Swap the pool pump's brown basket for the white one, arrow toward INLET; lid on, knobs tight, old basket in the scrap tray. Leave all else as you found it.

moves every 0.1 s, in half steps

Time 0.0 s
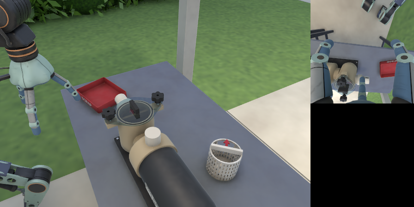C539 R425593361501600500494500600142t500418647i571541647m429541647e360471363

hold
R500492500
R500480500500500502500
R500472500
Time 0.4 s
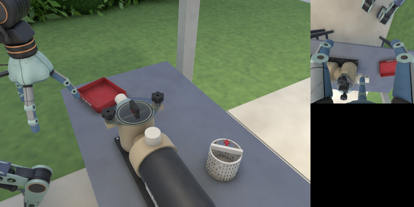C539 R425590361500600500494500600142t500418647i571541647m429541647e359471363

R500472500
R500482500
hold
hold
hold
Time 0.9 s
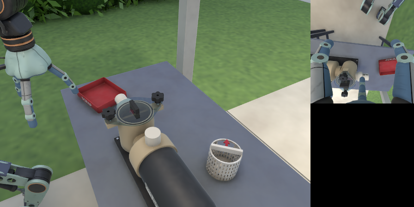C539 R425587362500600500494500600142t500418647i571541647m429541647e357470363

B501498502
B505494507
R500500498 B511489515
B517483522
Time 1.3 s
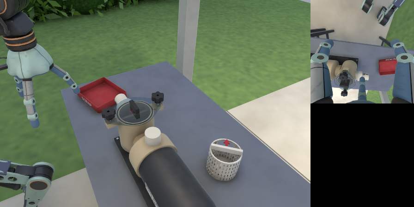C539 R427587361500600500491500600142t500418647i571541647m429541647e359470361

B521477528
B525473534
B528470539
B531468542
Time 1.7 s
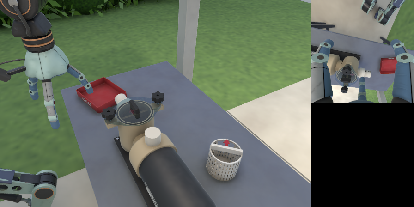C539 R438587360500600500482500598142t500418647i571541647m429541647e370470353

B533466544
B533466544
B532466544
B531467542
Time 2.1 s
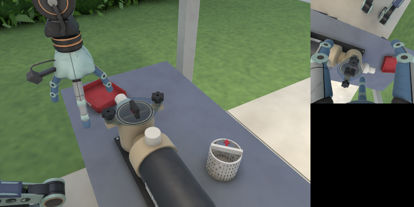C539 R452587360500600500470500595142t500418647i571541647m429541647e387470344

B529470539
B526474534
B522477530
B517482524
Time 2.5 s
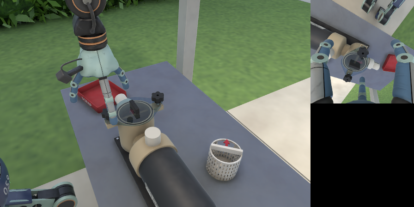C539 R465587361500600500460500591142t500418647i571541647m429541647e401470339

B511487516
B506493509
hold
hold
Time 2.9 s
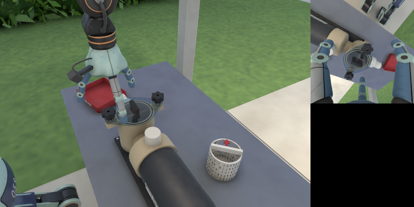C539 R470587362500600500456500590142t500418647i571541647m429541647e406470337

hold
hold
hold
R500500500500530500500t500511500i491495500m509495500
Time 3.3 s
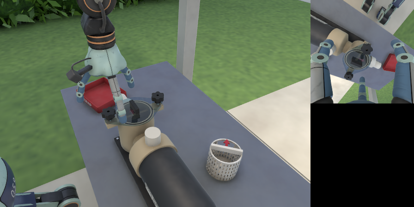C539 R469587362500600500456500590142t500418647i571541647m429541647e405470337

R498498500500562500500t500512500i490494500m510494500
R496500501500586500500t500511500i491495500m509495500
R496500501500600500500t500507499i491495499m509495499
R496502501500608500500t500506500i491495500m509495500
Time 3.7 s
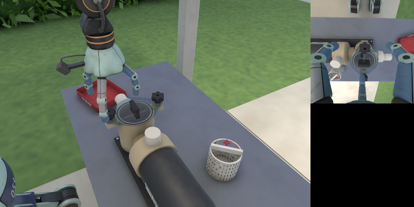C539 R469587362500600500514500599120t500432647i559534647m441534647e405470337

R496502501498608500500t500505500i491495500m509495500
R498502502498608500500t500506500i490494500m510494500
R498502502500608500500t500507500i490494500m510494500
R496502501500610500500t500508500i490494500m510494500
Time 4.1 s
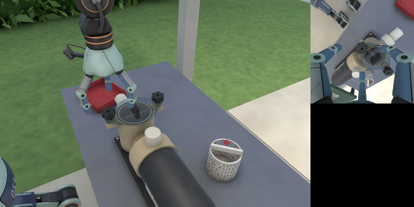C539 R468587363500600500582500558097t500439647i547527647m453527647e405470337

R496502501500610500500t500508500i490494500m510494500
R496502501500610500500t500508500i490494500m510494500
R496502501498608500500t500508500i490494500m510494500
R496504501498608500500t500508500i490495500m510495500
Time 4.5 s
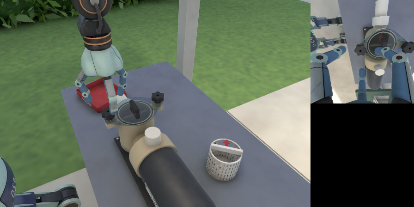C539 R467588363500600500598500478073t500449647i536521647m464520647e404470337

R496504501500608500500t500511500i495497500m505497500
R496502499500610500500t500512500i496498500m504498500
R498502500500610500500t500512500
R498504502498608500500t500508498i487492496m513492496
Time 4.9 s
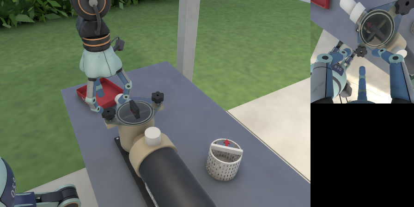C539 R466588363500600500551500414055t500463647i530517647m470517647e404470337

R498504502498608500500t500504500i499499500m501500500
R498504500500608498500
R498504500500604498500
R500504500500588500500
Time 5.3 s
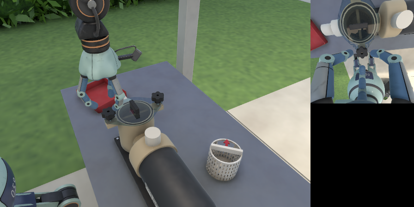C539 R466589363500600500483500402048t500466647i527515647m473516647e404470337

R500504500500566500500
R500502500498534500500m499500500
hold
R500500500500502500500
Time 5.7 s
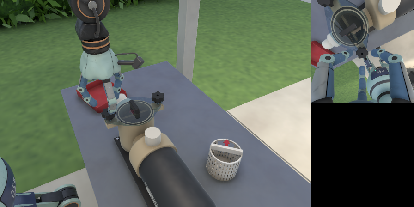C539 R466590363500600500445500416050t500467647i528516647m471517647e405470337

hold
R500502500
R498518500
R498534500
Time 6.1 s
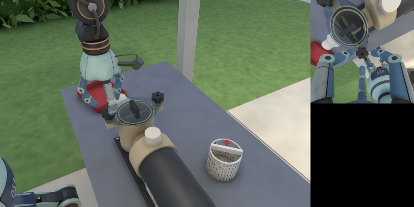C539 R465591363500600500445500417051t500467647i528516647m471517647e406470338

R500536500
R500532500
R500518500
hold
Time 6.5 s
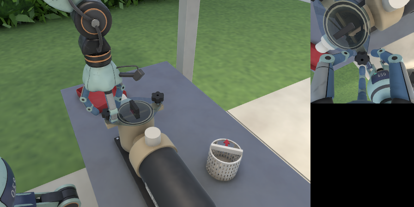C539 R465598363500600500445500417051t500467647i528516647m471517647e410472339

hold
hold
R498500500500498502500t500512500i489494500m511494500
hold
R500500500502494500500t500513500i489494500m511494500
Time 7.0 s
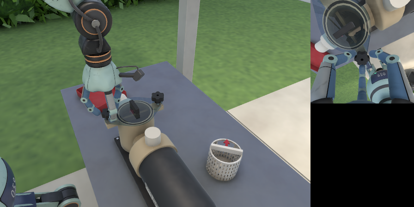C539 R465598363500600500446500416041t500472647i524514647m475515647e410472340

R500500500502482500500t500505498i494496497m506496497
R500500500500442500500t500516492i480488488m519489489
R500500500500404500500t500525485i470481478m529484479
R500498500502386500500t500528484i467480475m532482476
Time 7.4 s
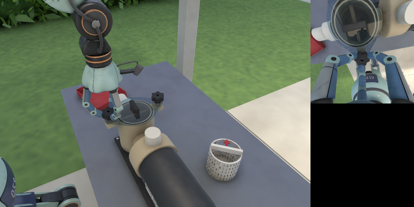C539 R465598363500600500484500401027t500479646i518511646m481511646e410472340

R498498500502380500500t500530482i465479472m535480473
R498496500502380500500t500532479i462477467m538478468
R498496500502380500500t500534478i460477465m539478466
R498496500502382500500
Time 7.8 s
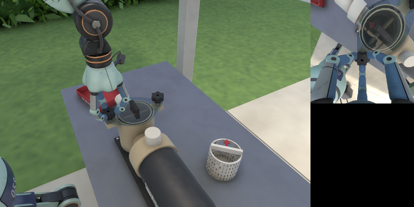C539 R465598363499600500567501426026t500479646i518510646m482511645e410472340

R498496500502380498500t500533478
R500496498502380500500
R500496498500380500500
R500496498500378500500
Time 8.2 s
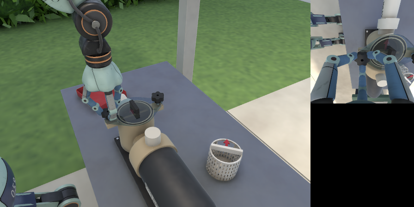C539 R465598363500600500600500506025t500480645i518510646m482511645e410472340

R500496498502380500500
R500496498502380500500
R500496498500382500500
R500496500500380500500
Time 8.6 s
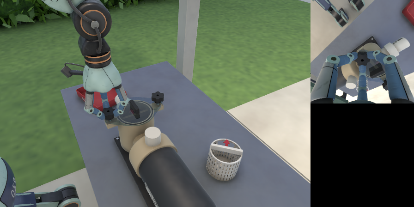C539 R465598363500600500566500575025t500480645i519510646m482511645e410472339

R502496500502380500500
R502496500502380500500
R502496500500380500500
R502496500500380500500
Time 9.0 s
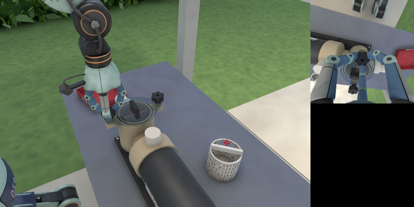C539 R465598363500600500471500596025t500480645i518510646m482511645e410472340

R502496500502382500500
R500496500502380500500
R500496500500384498500i459478464m538476466
R500496502500388498500
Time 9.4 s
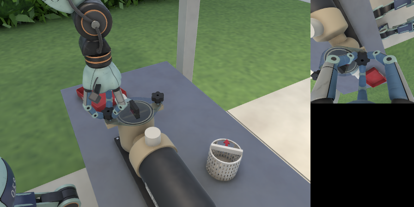C539 R465598363499600500413499548025t500480645i518510646m482511645e410472339

R500496502500398500500
R500496502500424500500
R500496502500450500500
R500496500500476500500
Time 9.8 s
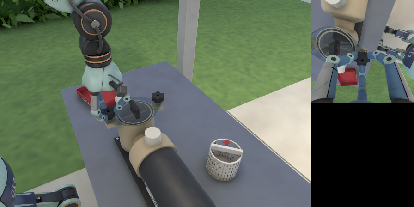C539 R465598363500600500401500484025t500480645i518510646m482511645e410472340

hold
hold
Rt500524487i469483478m530482479
Rt500509497i488494495m511493495
R500496502500502500500t500499500i501500500m499500500
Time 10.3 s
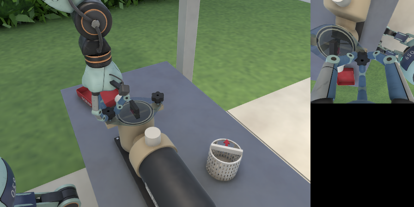C539 R465598363500600500402500478027t500479646i519511646m481511646e410472340

R500496502500514500500t500497500i502501500m498501500
R500498500500554500500t500496499i503502499m496502499
R500500500500596500500t500490500i508505499m491505500
R500500500500616500500i509506500m490505501
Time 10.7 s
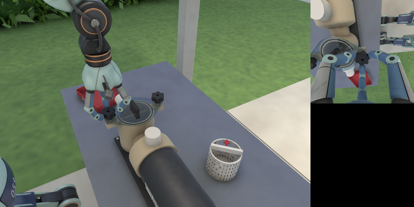C539 R465598363500600500404500527041t500471646i524514646m475515646e410471339

R498500500498618500500i507504501m494504501
R498500500498620502500i502501501m498501501
R500500500500616502500
R502500500500618500500
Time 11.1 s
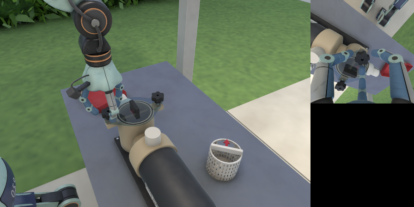C539 R465597363499600500451499587050t500467646i529517647m471517647e410471339

R500500500498618500500
R500500500498618500500
R500500500500618500500
R500500500500618500500
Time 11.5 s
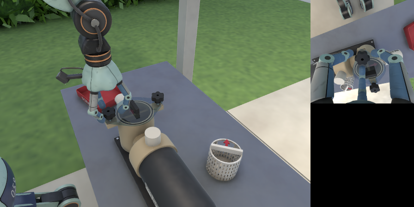C539 R465597363500600500548500588050t500467646i528517647m471517647e410471339

R500500500498620500500
R500500500498618500500
R500500500500620500500
R500500500500618500500
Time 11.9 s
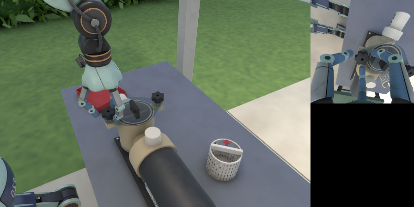C539 R465597363500600500596500528050t500467646i528517647m471517647e410471339

R500500500500618500500
R500500500500618500500
R500500500500618500500
R500500500500616500500
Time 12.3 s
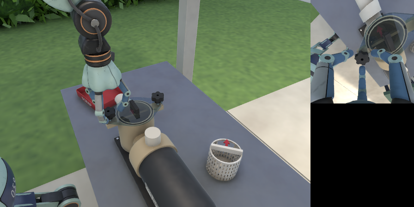C539 R465597363500600501574500433050t500467646i528517647m471517647e410471339

R500500500498618502500
R500500500498618502500
R500500500498614500500
R500500500500604498500
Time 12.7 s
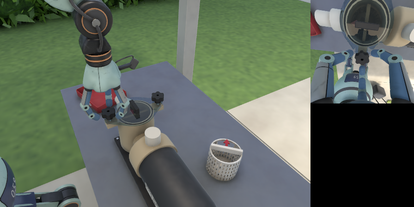C539 R465597363499600500507500400050t500467646i528517647m471517647e410472339

R500500500500588500500
R500500500500550500500
hold
R498500500500502500500
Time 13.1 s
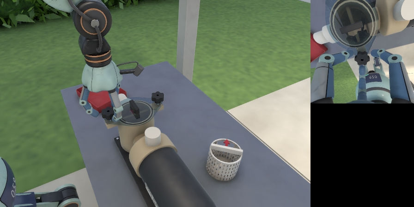C539 R465597363500600501466501406050t500467646i528517647m471517647e410471339

hold
R500500500
hold
Rt500511501i489493500m511494500
R500500500498500500500
R502500500498496500500t500512500i489493499m512493499
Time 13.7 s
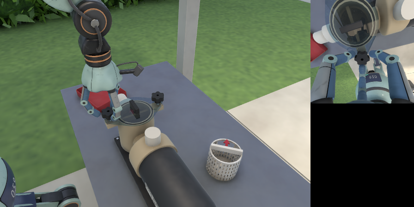C539 R465597363500600500466500406040t500472647i524514647m475514647e410471339

R502500500500492500500t500505498i494496497m506496497
R500500500500464500500t500515492i481489488m519489488
R500500500500420500500t500528483i467480474m534481474
R500498500502392500500t500535477i460477464m541478464
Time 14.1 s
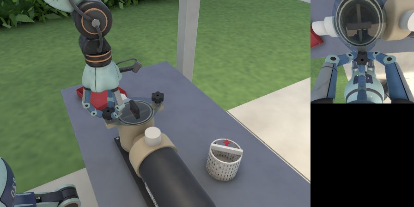C539 R465598363500600500497500400027t500478646i518511646m481510646e410472340

R500498500502384500500m540479465
R500496498500380500500t500533479i462476465
R500496498500380500500t500532479
R500496498502380500500m541481466
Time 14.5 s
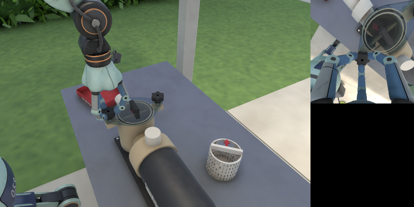C539 R465598363500600499568500427025t500479645i517511645m481508645e410472340

R500496498502382500500
R500496500500380500500
R502496500500382500500
R502496500502380502500
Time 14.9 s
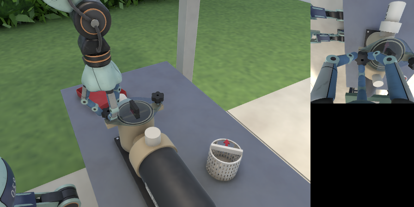C539 R465598363500600500598500517025t500479645i517511645m481509645e410471339

R502496500502380502500
R500496500500382500500i463475465m541482466
R500496500500382500500
R500496500500380500500
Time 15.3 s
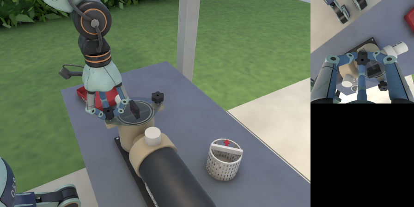C539 R465598363500600500557500582025t500479645i517511645m482509645e410472339

R500494500502380500500
R500494500502378500500
R500496500500382500500
R500494500500380500500
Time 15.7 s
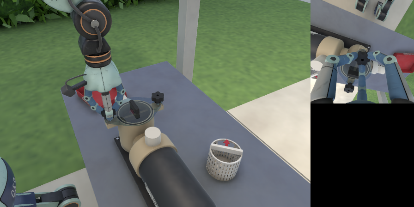C539 R465598363500600500461500592025t500479645i518511645m482510645e410471339

R500494500500380500500
R500494500500380500500
R500494500500382500500
R500494500500392500500
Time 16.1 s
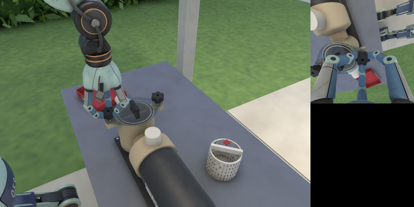C539 R465598363500600500403500526025t500479645i518511645m482510645e410472339

R500494500500408500500
R500494498500436500500
R500494498500470500500i462474464m541482466
hold
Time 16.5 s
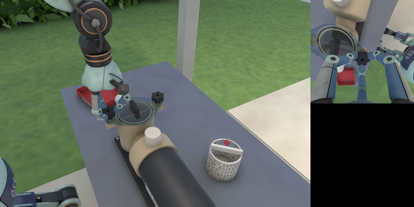C539 R465598363500600500402500479025t500479645i518511645m482510645e410472339

hold
R500496498t500525486i469479476m533484477
R500498498t500509496i488492494m513495494
R500498498500504500500t500499500i501500500m499500500
R500498498500514500500t500497500i502501500m498501500
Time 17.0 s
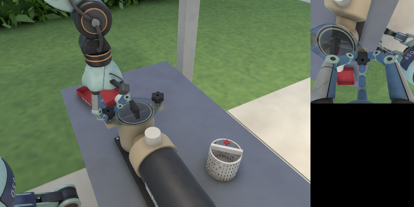C539 R465598363500600500402500478028t500478646i519511646m481511646e410472339

R500498500500556500500t500496500i504502500m496502500
R500500500500598500500t500490500i509505500m492505500
R500500500498616500500t500491501i510506500m491505500
R500500500498618500500t500494501i507504501m494504501
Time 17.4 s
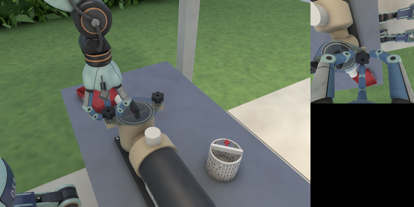C539 R465597363500600500404500528041t500471646i525514646m475514646e410471339

R500500500500618500500i502502501
R498500500500618500500
R500500500498618500500i499500500
R500500500498618500500
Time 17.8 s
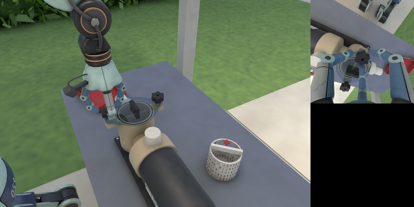C539 R465597363500600500472500596051t500467647i529517647m471517647e410471339

R500500500500618500500
R500500500500618500500
R500500500500620500500
R500500500500618500500
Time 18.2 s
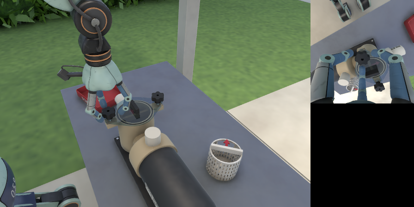C539 R465597363500600500558500582051t500467647i529517647m471517647e410471339

R500500500498618500500
R500500500498620500500
R500500500500620500500
R500500500500618500500
